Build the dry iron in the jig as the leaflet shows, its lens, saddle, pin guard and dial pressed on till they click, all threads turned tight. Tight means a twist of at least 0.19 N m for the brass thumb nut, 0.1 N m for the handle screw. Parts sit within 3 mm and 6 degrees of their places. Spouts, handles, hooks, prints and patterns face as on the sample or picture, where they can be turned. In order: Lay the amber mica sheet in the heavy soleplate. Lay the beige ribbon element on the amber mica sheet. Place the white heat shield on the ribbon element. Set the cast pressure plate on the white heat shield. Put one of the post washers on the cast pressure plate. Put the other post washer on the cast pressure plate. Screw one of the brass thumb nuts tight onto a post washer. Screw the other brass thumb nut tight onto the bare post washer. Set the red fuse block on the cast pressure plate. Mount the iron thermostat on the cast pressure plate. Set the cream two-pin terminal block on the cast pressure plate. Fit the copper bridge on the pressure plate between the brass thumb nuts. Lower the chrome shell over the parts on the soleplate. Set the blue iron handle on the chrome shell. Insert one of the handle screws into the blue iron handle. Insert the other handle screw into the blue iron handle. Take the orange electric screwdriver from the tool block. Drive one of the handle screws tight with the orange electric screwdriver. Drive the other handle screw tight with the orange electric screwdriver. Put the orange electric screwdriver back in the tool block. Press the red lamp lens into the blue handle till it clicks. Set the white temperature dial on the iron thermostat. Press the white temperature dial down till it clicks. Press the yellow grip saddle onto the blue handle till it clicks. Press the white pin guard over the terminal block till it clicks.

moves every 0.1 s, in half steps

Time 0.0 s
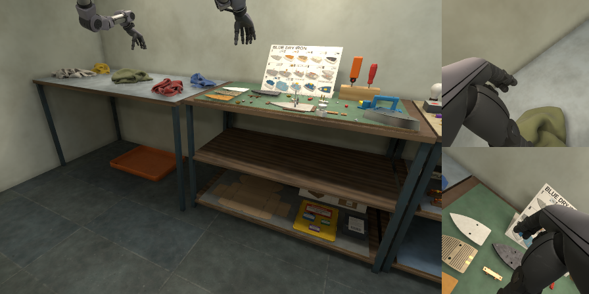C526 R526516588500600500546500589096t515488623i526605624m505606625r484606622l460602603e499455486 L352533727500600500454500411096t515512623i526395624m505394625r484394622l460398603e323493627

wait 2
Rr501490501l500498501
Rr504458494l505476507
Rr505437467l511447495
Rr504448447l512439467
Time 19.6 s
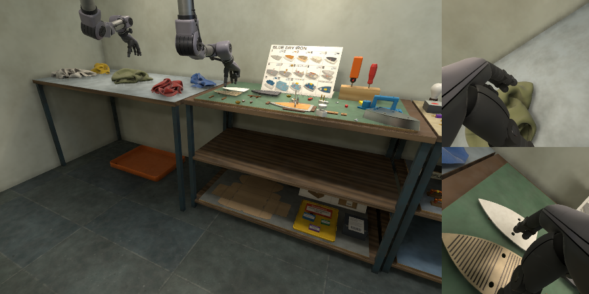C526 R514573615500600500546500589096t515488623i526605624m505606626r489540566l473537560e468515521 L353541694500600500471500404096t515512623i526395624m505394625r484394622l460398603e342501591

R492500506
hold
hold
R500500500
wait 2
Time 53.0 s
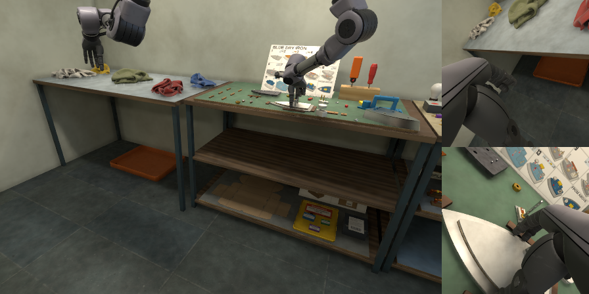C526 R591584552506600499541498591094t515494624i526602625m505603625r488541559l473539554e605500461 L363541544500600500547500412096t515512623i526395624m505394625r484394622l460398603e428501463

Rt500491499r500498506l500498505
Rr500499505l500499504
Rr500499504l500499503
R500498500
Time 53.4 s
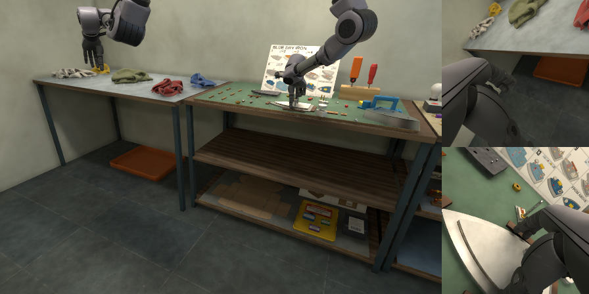C526 R591584552506600499541498591096t515487623i526605625m505606625r489540565l473538559e605500461 L363541544500600500547500412096t515512623i526395624m505394625r484394622l460398603e428501463

R501492502l500500501
R501482502
R501466502
R502454501
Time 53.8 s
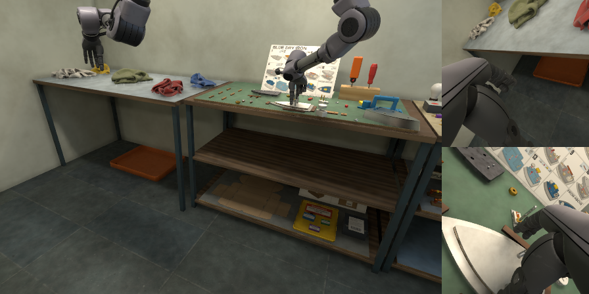C526 R591578552506600499541498591096t515487623i526605625m505606625r489540566l473538559e606498461 L363541544500600500547500412096t515512623i526395624m505394625r484394622l460398603e428501463

R500454500
R500462500
R500474500
R500486500
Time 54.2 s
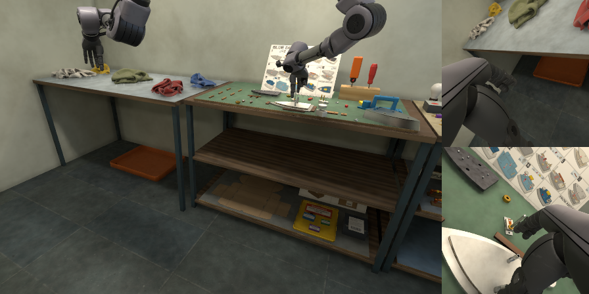C526 R591572552506600499541498591096t515487623i526605625m505606625r489540566l473538559e609496459 L363541544500600500547500412096t515512623i526395624m505394625r484394622l460398603e428501463

R500494500
R500496500
hold
hold
hold
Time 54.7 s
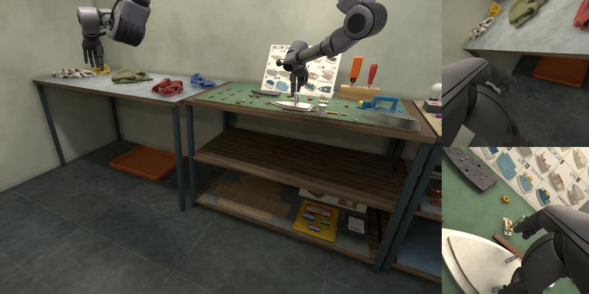C526 R592571552506600499541498591096t515487623i526605625m505606625r489540566l473538559e609496459 L363541544500600500547500412096t515512623i526395624m505394625r484394622l460398603e428501463

R495486511
R490476526
R481480557500502500500
R471490583499502502500
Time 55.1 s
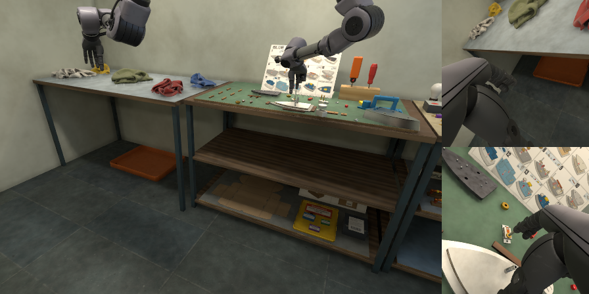C526 R590567558506600499541498591096t515487623i526605625m505606625r489540566l473538559e608499463 L363541544500600500547500412096t515512623i526395624m505394625r484394622l460398603e428501463

R464496602499502502500
R463500606499502502500
R463500606501504502500
R462500608501504504500
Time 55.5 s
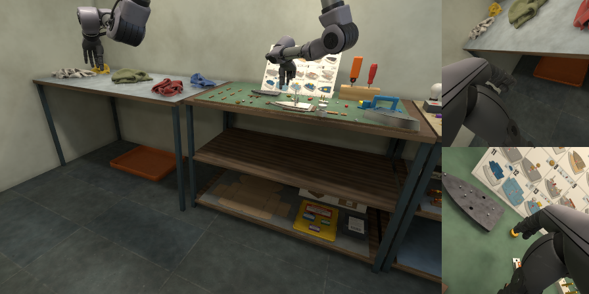C526 R582567580504600499543499590096t515487623i526605625m505606625r489540566l473538559e601509482 L363541544500600500547500412096t515512623i526395624m505394625r484394622l460398603e428501463

R462502608501504504500
R466506603
R466512594501502502500
R468516587
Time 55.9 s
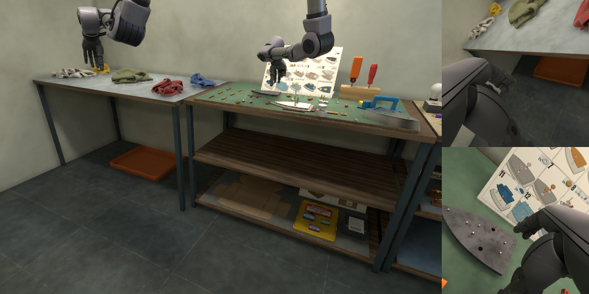C526 R576568599501600499545500589096t515487623i526605625m505606625r489540566l473538559e590513503 L363541544500600500547500412096t515512623i526395624m505394625r484394622l460398603e428501463

R475518570501502502500
R480516553
R489512532
R492506519
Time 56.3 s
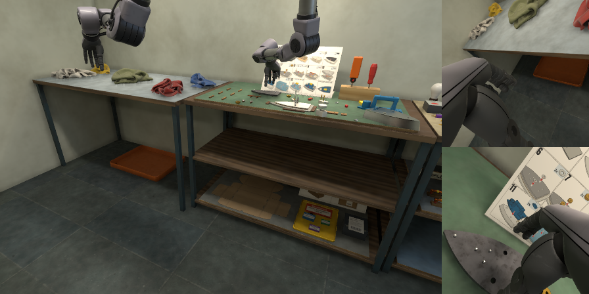C526 R571572614500600499546501589096t515487623i526605625m505606625r489540566l473538559e583513514 L363541544500600500547500412096t515512623i526395624m505394625r484394622l460398603e428501463

R498504508
R499502504
hold
hold
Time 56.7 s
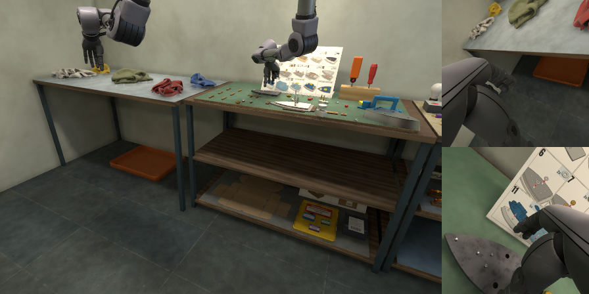C526 R570572615500600499546501589096t515487623i526605625m505606625r489540566l473538559e582513515 L363541544500600500547500412096t515512623i526395624m505394625r484394622l460398603e428501463

hold
R502514501t500502500i500499500m500498500
R502530501t500509503i500496502m500495501r500500499l500500499
R500540500502500501500t500502500i500499500m500499500r500500501l500500501
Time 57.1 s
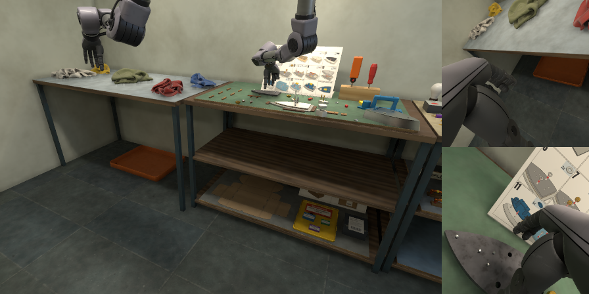C526 R570576615500600500546500589096t515492624i526603625m505603625r489540565l473538559e581513515 L363541544500600500547500412096t515512623i526395624m505394625r484394622l460398603e428501463

R500542500t500499500
R500536500r500500501l500500501
R500528500
R500520500
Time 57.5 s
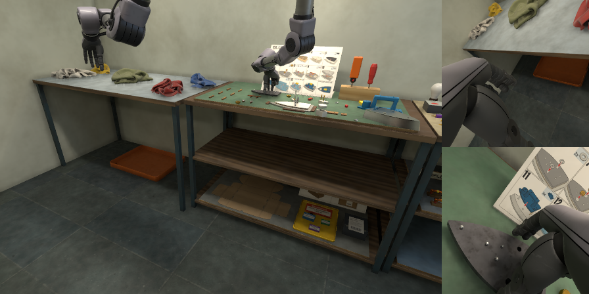C526 R570583615500600500546500589096t515489623i525599626m505605625r489540567l473538560e579513516 L363541544500600500547500412096t515512623i526395624m505394625r484394622l460398603e428501463

R500514500
R499508502
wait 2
Rt500501500i500503499m500498500
Rt500504501i500499499m500494500
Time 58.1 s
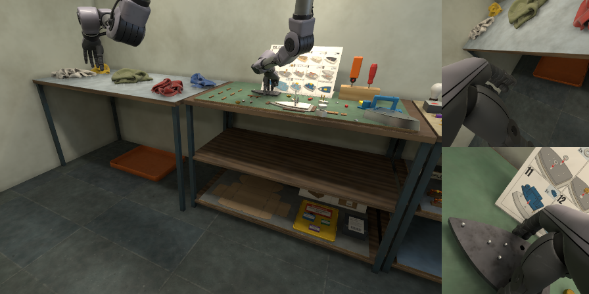C526 R570585615500600500546500589096t515489623i525599626m505604625r489540567l473538560e578513517 L363541544500600500547500412096t515512623i526395624m505394625r484394622l460398603e428501463

Rt500507501i500496499m500491500
Rt500507501i499494499m500489501
Ri501507498m500494500
Rt500504500m500500501
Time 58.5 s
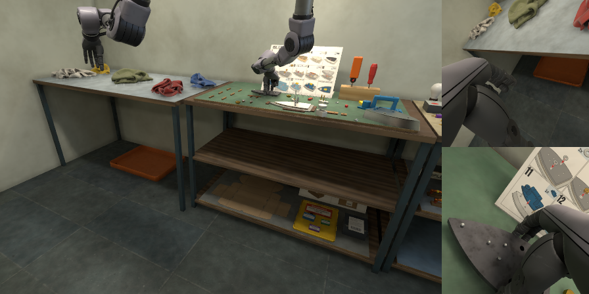C526 R570585616500600500546500589085t515496625i525596626m505596625r489540567l473538560e579513517 L363541544500600500547500412096t515512623i526395624m505394625r484394622l460398603e428501463

Rt500509501i500496500m500496500r500500499l500500499
Rt501529501i498480502m500485499r500500497l500500497
Rt502547496i498471501m500475497
Rt503551493i498476500m500472496r500500497
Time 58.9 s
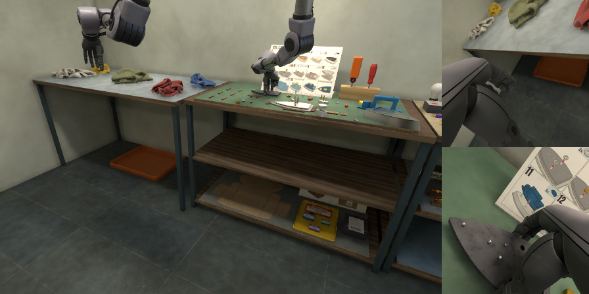C526 R570585615500600500546500589079t515500625i525593627m505596625r489540564l473538558e578513517 L363541544500600500547500412096t515512623i526395624m505394625r484394622l460398603e428501463

R500498500t503551492i498476499m500472496r500500497l500500498
R500490500i498476499r500500497l500500498
R502480501i498476499r500500497l500500498
R501466502i498476499r500500497l500500498
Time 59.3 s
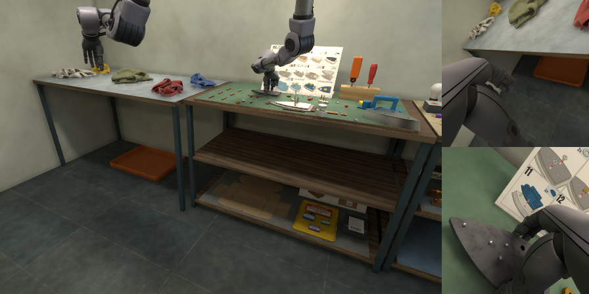C526 R570584615500600500546500589079t514501625i525593626m505596625r489540561l473538555e579513516 L363541544500600500547500412096t515512623i526395624m505394625r484394622l460398603e428501463

R501458504
R499460504t505550492i498476499r500501497l500501498
R499472502
R501484502
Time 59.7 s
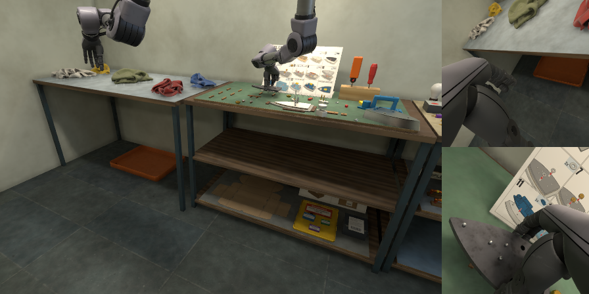C526 R570577615500600500546500589079t514501625i525593626m505596625r488540558l473538553e581513515 L363541544500600500547500412096t515512623i526395624m505394625r484394622l460398603e428501463

R501492502r500501499l500501498
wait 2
Rr500502499l500501499
hold
R501494504
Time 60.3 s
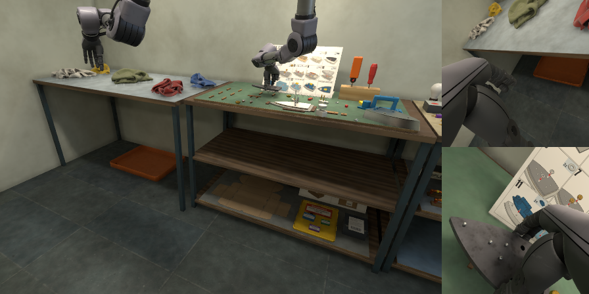C526 R570577615500600500546500589079t514501625i525593626m505596625r488543556l472540551e581513515 L363541544500600500547500412096t515512623i526395624m505394625r484394622l460398603e428501463

hold
hold
hold
R505486489
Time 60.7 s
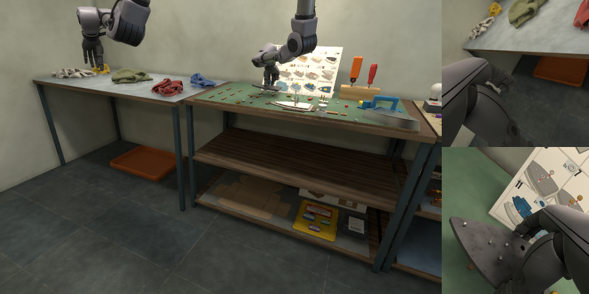C526 R570577615500600500546500589079t514501625i525593626m505596625r488543555l472540551e581513516 L363541544500600500547500412096t515512623i526395624m505394625r484394622l460398603e428501463

R510474472
R519460449
R525452435
R531452422
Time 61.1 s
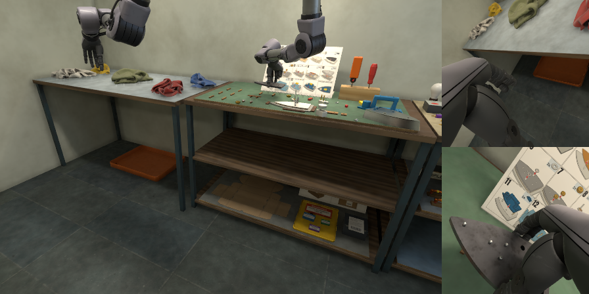C526 R574570606500600501546500589079t514501625i525593626m505596625r488543555l472540551e588513506 L363541544500600500547500412096t515512623i526395624m505394625r484394622l460398603e428501463

R534462414499500498500
R536474406
R536486404
R536494406
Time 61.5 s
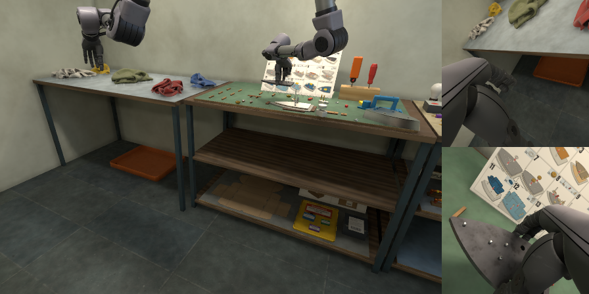C526 R581565586501600500546499589079t514501625i525593626m505596625r488543555l472540551e600510488 L363541544500600500547500412096t515512623i526395624m505394625r484394622l460398603e428501463

R536498406
R536506404498500499500
R535512408
R530516419
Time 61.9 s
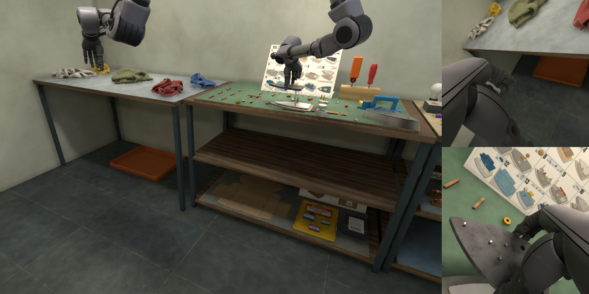C526 R587566569501600500546500589079t514501625i525593626m505596625r488543555l472540551e609502471 L363541544500600500547500412096t515512623i526395624m505394625r484394622l460398603e428501463

R526520433
R522520446
R516516459
R510508474
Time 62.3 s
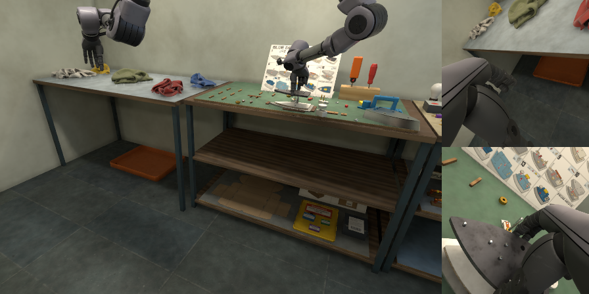C526 R592571554501600500546500589079t514501625i525593626m505596625r488543555l472540551e612496461 L363541544500600500547500412096t515512623i526395624m505394625r484394622l460398603e428501463

R506504485
R504500495t506550492
R503498497
hold
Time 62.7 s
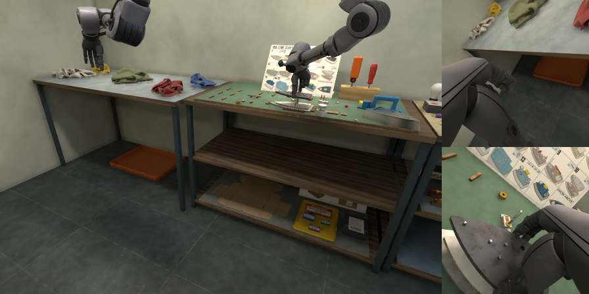C526 R593572552501600500546500589079t516501625i525593626m505596625r488543555l472540551e612495460 L363541544500600500547500412096t515512623i526395624m505394625r484394622l460398603e428501463

hold
hold
R500500500497498495500
R498504499496496493500t502550492
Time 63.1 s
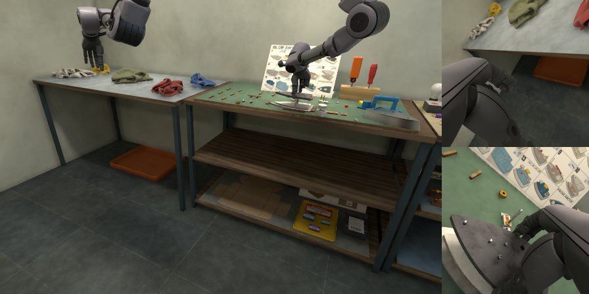C526 R593573551503600498545500589079t517501625i525593626m505595625r488543555l472540551e611495460 L363541544500600500547500412096t515512623i526395624m505394625r484394622l460398603e428501463

R498506501
R499504502
R502504501
R502504501
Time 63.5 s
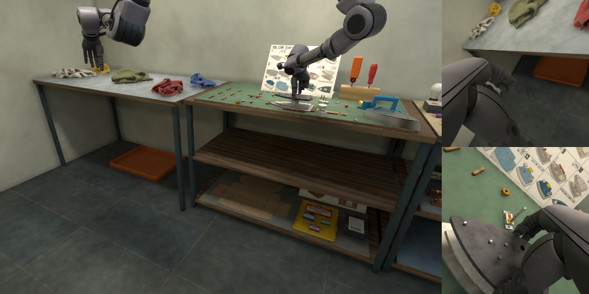C526 R593575551504600498544500590079t515501625i525593626m505596625r488543555l472540551e610496460 L363541544500600500547500412096t515512623i526395624m505394625r484394622l460398603e428501463

R500502500
R499500502
hold
hold
hold
